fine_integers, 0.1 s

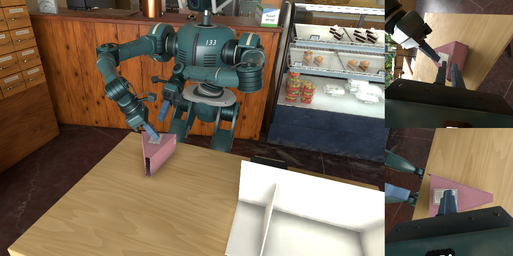R 524 8 102, -25 48 -84, 88 47 1, 0. L 434 -15 126, 78 -5 -62, -62 -18 -76, 13. Base. Camera 1206 406 602, -80 -31 -51, -38 93 4
52389,797,10182,-13486,-22482,-4094,0,43422,-1509,12553,-18528,15869,-9339,1328,0,0,0

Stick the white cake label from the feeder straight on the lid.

51478,501,10128,-13490,-22486,-4104,0,42289,-1822,13421,-18526,15852,-9306,1328,-2,24,0
